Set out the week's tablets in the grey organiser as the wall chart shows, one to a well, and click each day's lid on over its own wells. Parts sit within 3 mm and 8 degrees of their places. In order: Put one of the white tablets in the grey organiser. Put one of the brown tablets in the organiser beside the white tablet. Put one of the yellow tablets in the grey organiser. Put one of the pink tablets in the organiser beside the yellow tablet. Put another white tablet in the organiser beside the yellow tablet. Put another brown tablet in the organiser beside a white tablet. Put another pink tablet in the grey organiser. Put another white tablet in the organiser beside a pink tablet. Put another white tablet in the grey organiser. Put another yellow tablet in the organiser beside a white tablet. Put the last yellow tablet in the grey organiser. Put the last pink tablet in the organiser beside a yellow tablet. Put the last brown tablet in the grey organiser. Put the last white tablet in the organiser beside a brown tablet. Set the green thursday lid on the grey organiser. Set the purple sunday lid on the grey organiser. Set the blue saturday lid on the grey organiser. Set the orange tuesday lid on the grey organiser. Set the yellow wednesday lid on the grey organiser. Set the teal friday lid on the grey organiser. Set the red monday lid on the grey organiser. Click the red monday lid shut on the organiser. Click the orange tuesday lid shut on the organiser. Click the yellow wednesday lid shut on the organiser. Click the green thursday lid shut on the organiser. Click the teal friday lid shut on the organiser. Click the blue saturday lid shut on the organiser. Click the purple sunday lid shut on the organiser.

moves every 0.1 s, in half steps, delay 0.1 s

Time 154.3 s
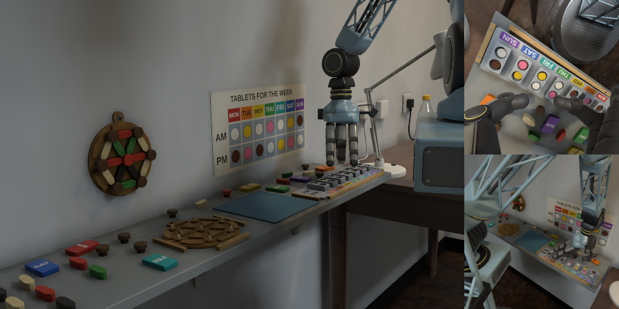C510 R571566576498600492475492403042t500466658i530625657m500531661r470622659e624403539

R405500439501524499500
R404500440501526501500
R405500439501526501500
R407498440501524499500
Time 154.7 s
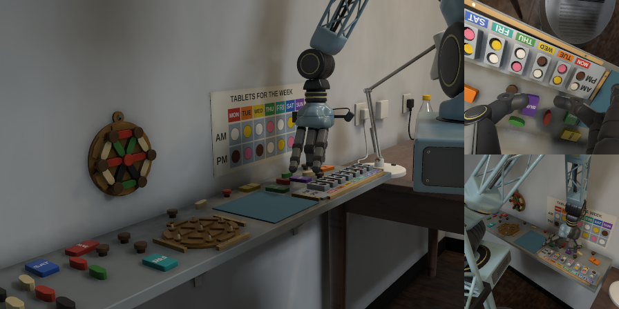C510 R550566564497600494457493410042t500466658i530625657m500531661r470622659e607400536

R405500442501524499500
R411502445501522499500
R432510457503518500500
R455516472501512501500
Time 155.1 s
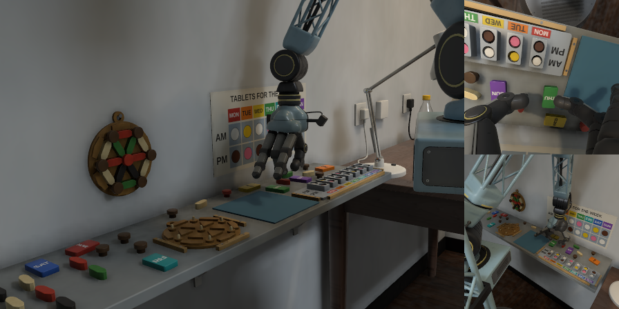C510 R532567552497600496443495418042t500466658i530625657m500531661r470622659e589399531

R477512486
hold
R500500500500500500500
hold
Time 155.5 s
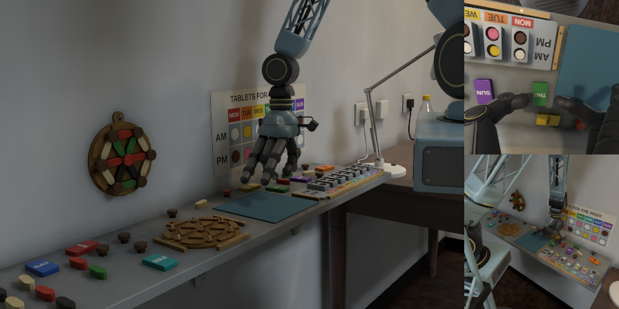C510 R529568550497600496441495419042t500466658i530625657m500531661r470622659e586400531

hold
R501524499
R501544499500502500500
R501540499
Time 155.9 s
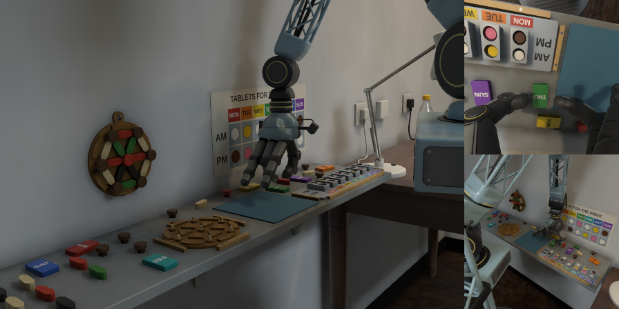C510 R529573550497600496441495420042t500466658i530625657m500531661r470622659e583402533

R500520500
R503508500
hold
hold
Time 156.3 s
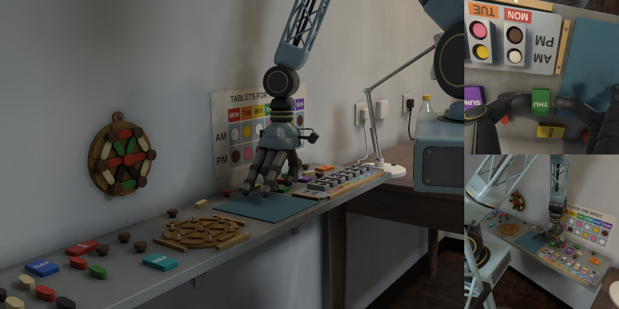C510 R530576550497600496440495420042t500466658i530625657m500531661r470622659e581404535

hold
hold
Rt500503500m500498499r500502498
Rt500506500m500494499
Rm500495500
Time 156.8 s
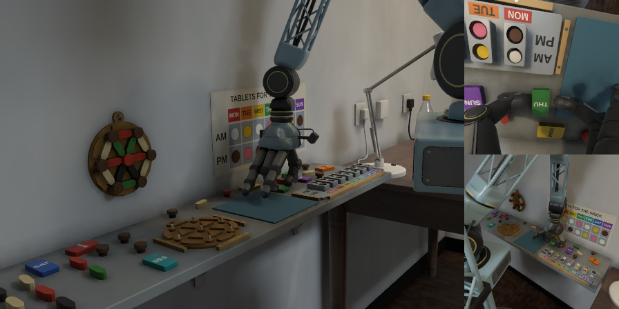C510 R530576550497600496440495420040t500467658i530625657m500530660r470622660e581404535

Rt500504500m500495500r500503497
Rt500503500m500495500
Rt500503500m500495500
Rt500503500m500495500
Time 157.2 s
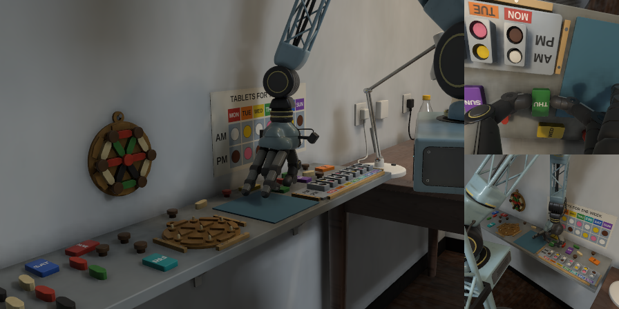C510 R530576550497600496440495420029t500472658i530625657m500525660r470621660e581404535

Rt500503500m500495500
Rt500500499i500499501m500498499
Rt500502498i500495505m500495497r500501499
R500500500i500493506r500497503
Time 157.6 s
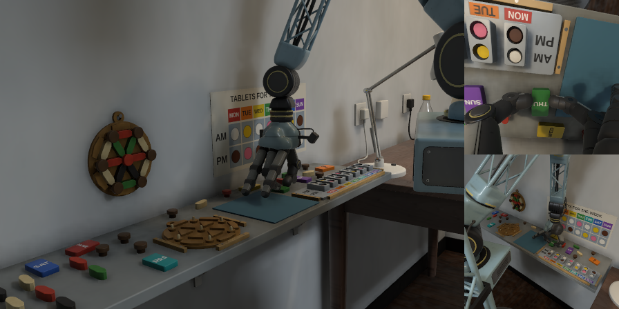C510 R530576550497600496440495420026t500473658i530624658m500522660r470620661e581404535

R500492500t500504499i500493506m500494498r500495504
R500482500i500492506r500494504
R500472500t500504498i500492506r500495504
R503464500i500492506r500494504
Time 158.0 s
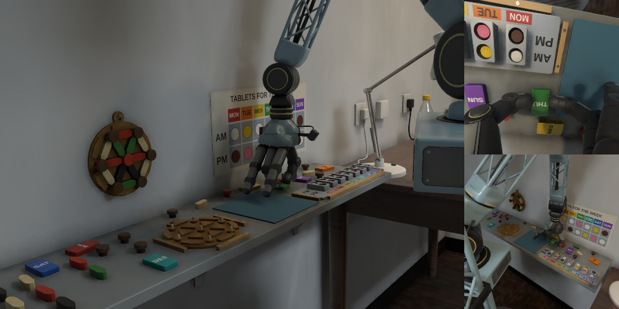C510 R529573550497600496440495420025t500473658i530615665m500522660r470614666e582403534

R517456506i500492505r500494504
R537456514i500495503m500494497r500497502
R564472524500502500500r500497502
R583490533500504500500i500496502r500497502
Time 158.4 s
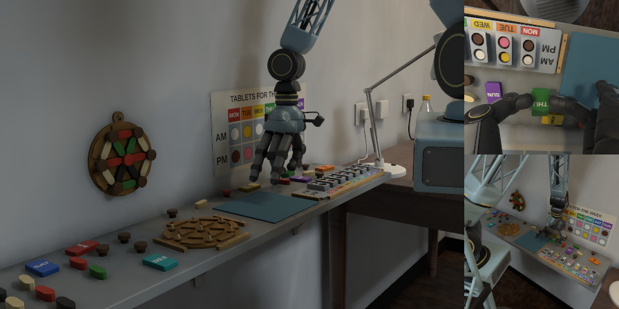C510 R537564553497600496440495420025t500473658i530607671m500522661r470609670e593396529

R593500537499504501500
R596500537497504500500
R595500536499504499500i500496502
R592500536501504499500
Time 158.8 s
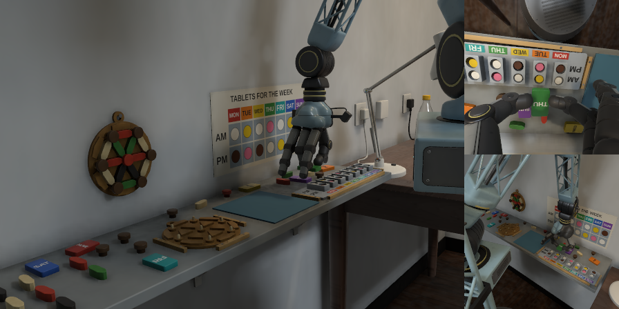C510 R557564561496600495438494422026t500473658i530602673m500522661r470606671e607395530

R589502536501504499500
R586506533500504500500
R568514526
R545518517
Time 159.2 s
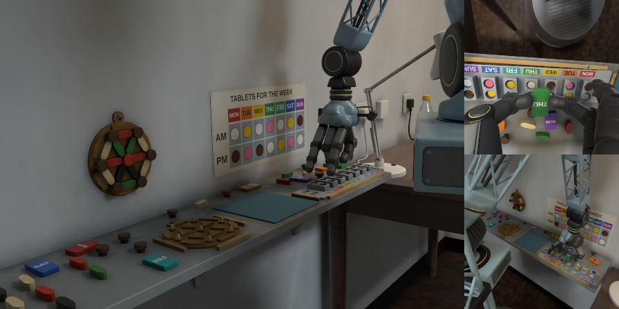C510 R575566568496600496436494424026t500473658i530600674m500522661r470606671e618396531

R520512509
hold
R500500500501502499500
R500500500
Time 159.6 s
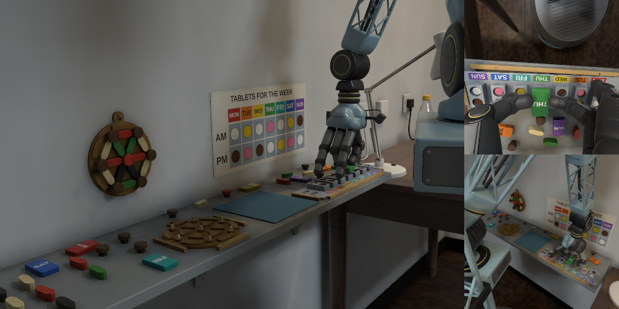C510 R578567569496600496435495424026t500473658i530600674m500522661r470606671e619397532

hold
Rt500503499
R497506497t500502499i500502499m500495497r500501499
R494512497500502497500i500505497m500496498r500503498
R496514499i500508495r500504497
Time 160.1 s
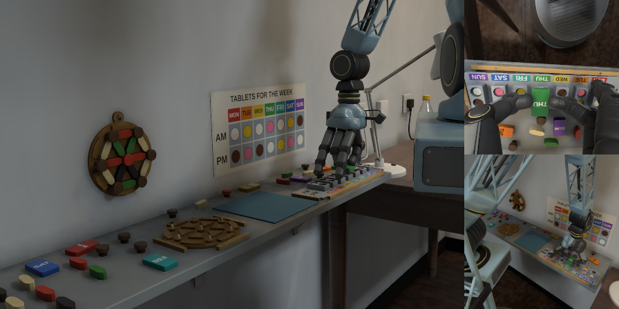C510 R578568569496600496435495424026t500473658i530600674m500521660r470606671e618397532

R499512499500502500500t500502499i500509495m500497498r500504497
R501510499i500508495m500497499r500504497
R501510499i500506496r500505497
R499508499i500505497m500498499r500505497
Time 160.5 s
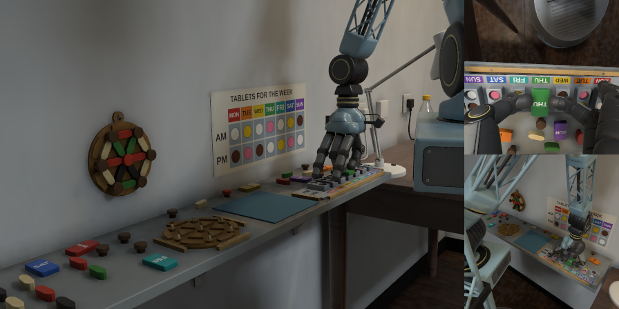C510 R577571569497600496434495425026t500473658i530611667m500521660r470611667e616399535

Ri500504497r500504497
Rt500501500i500503498r500504497
Ri500502498
Ri500501499r500501499
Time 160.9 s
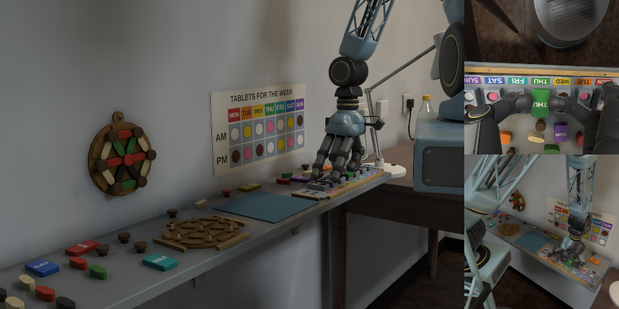C510 R577572568497600496434495425026t500473658i530616664m500521660r470618663e616399535

Ri500499500m500499500r500498501
Rt500500499i500499501m500501500r500498502
Rt500499500
Rt500498500m500502500
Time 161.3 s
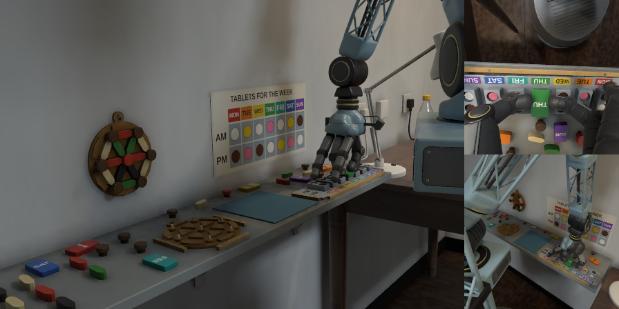C510 R577572569497600496434495425026t500473658i530616664m500522660r470617664e616399535

Rt500497500i500502499m500504500r500502499
Rt500494500i500505496m500507500r500505496
Rt500494500i500506495m500508500r500506495
Rt500497500i500505496
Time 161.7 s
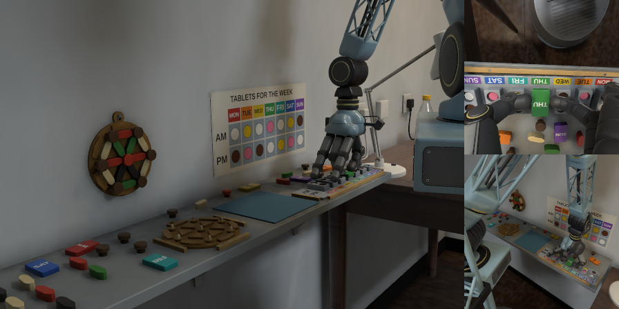C510 R577572569497600496434495425035t500469658i530619662m500527660r470619662e616399535

Rr500504496
R500498500i500504496
R500490500r500503497
R500480500r500505496
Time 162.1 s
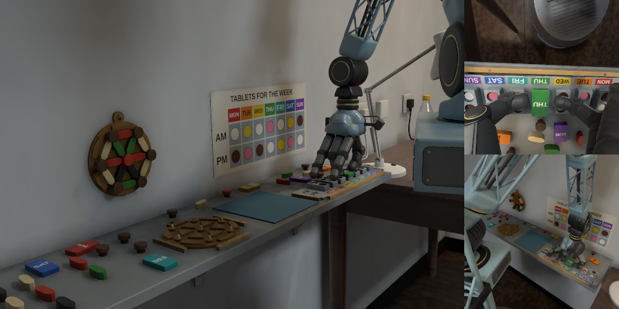C510 R577571569497600496434495425041t500467658i530623658m500531660r470621660e616399535

R500474500i500501499
R497472500r500503497
R482482504
R460494508500498500500
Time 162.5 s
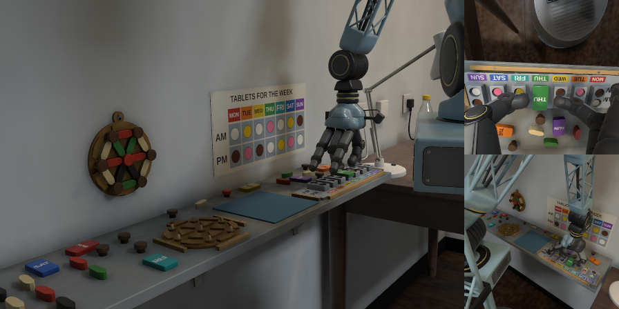C510 R577566569497600496434495425042t500467658i530624657m500531660r470625657e617396531

R433502515500496500500
R414500521500496500500
R405500521500496500500
R409504520500496500500
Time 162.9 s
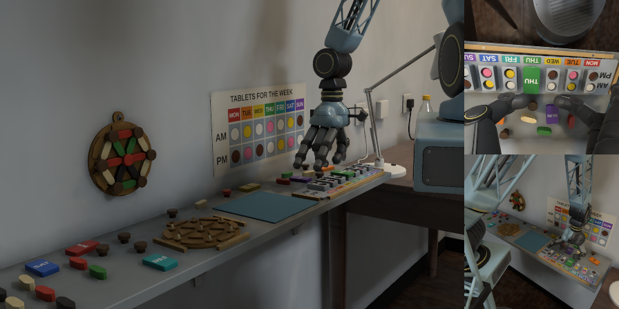C510 R561566572497600496436495423042t500467658i530624657m500531660r470625657e608399535

R429512517
R453518510499498501500
R477512506
R493504501
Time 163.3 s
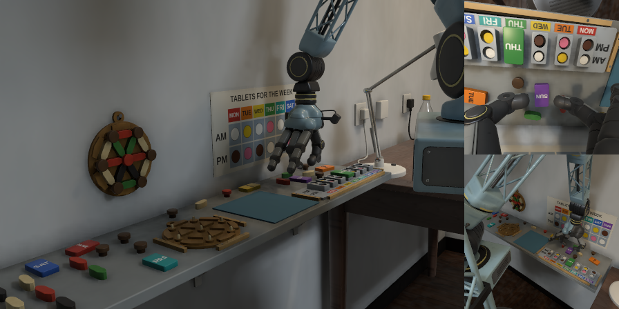C510 R548568575497600495437495422042t500467658i530624657m500531660r470625657e602404540

R500498500501500501500
hold
R500504500
R499522499501500499500
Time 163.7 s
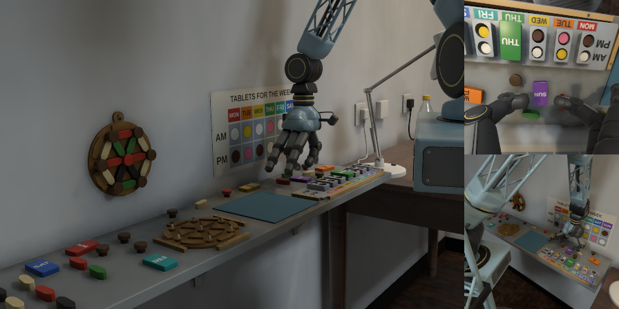C510 R548568575497600496437495422042t500467658i530624657m500531660r470625657e602404540

R500540497503498497500
R499538499
R500522500
R500506500
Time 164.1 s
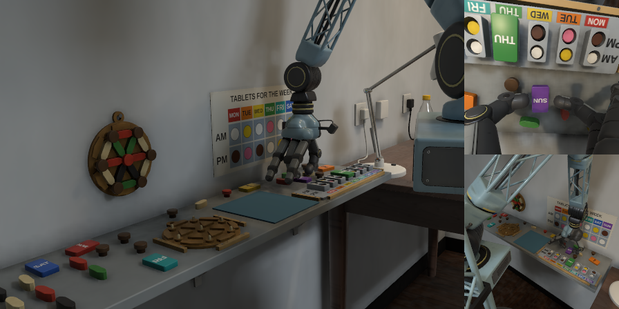C510 R547575575498600497438496422042t500467658i530624657m500531660r470625657e597407543

hold
hold
hold
Rt500504500m500496500
Rt500506500m500495500
